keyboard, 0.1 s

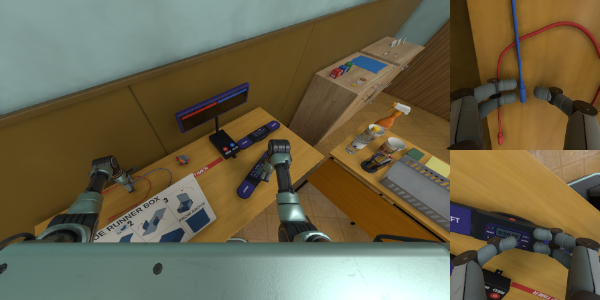R 209 722 350, -2 100 0, -32 0 -95, 24, tips 0 -21 129, 12 20 131, -12 20 131. L -524 807 317, -2 100 -1, 60 0 -80, 24, tips 0 21 130, 12 -20 130, -12 -20 131. Base. Head 0 55. Camera 810, 0 82 57, 100 0 0

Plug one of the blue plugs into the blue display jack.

L> f2 w1 q2
